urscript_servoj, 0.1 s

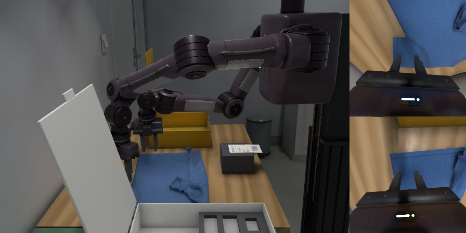R joints 26 -1 -26 80 9 -108 102, 545 -92 55, 0 -13 -99, -100 -6 1, 36. L joints 92 14 -121 58 -64 17 17, 603 150 56, 0 0 -100, -87 50 0, 35. Torso joints 733. Base. Camera 378 1123 554, 5 -95 -29, -100 -4 -3
servoj([0.4564, -0.0247, -0.4512, 1.4009, 0.1609, -1.8804, 1.7745]) # right
rq_move(172) # right
servoj([1.5980, 0.2499, -2.1095, 1.0036, -1.1227, 0.2936, 0.2905]) # left
rq_move(175) # left
set_torso([0.733])
set_base([0.000, 0.000, 0.0000])

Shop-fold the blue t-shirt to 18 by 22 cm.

servoj([0.4951, -0.0358, -0.4244, 1.3224, 0.1557, -1.8386, 1.7529]) # right
servoj([1.5651, 0.1781, -2.1350, 0.8621, -1.1155, 0.3432, 0.2432]) # left
set_base([0.000, 0.000, 0.0001])
